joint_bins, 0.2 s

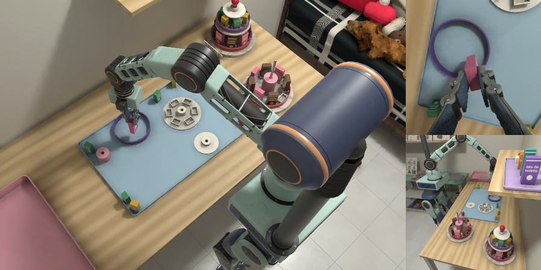R joints -22 52 -7 82 7 47 70, 588 174 141, 1 0 -100, -84 -54 -1, 18. Torso joints 442. Base. Camera -136 499 1374, 36 -34 -87, -66 -75 2

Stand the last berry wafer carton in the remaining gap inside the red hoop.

136 111 126 160 129 114 121 31 128 128 128 128
